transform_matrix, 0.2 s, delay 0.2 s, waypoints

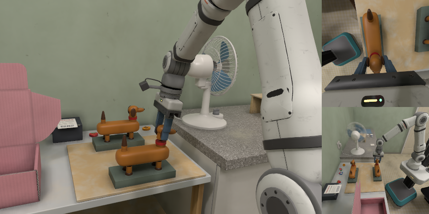R 514 -152 153, 10 12 -99, 92 -39 4, 47. Camera -6 389 445, 67 -69 -26, -70 -71 5
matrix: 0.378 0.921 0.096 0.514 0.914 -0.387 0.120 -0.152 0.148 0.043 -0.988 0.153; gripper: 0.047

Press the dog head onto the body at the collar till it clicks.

matrix: 0.379 0.921 0.092 0.513 0.914 -0.388 0.119 -0.152 0.146 0.039 -0.989 0.137; gripper: 0.037
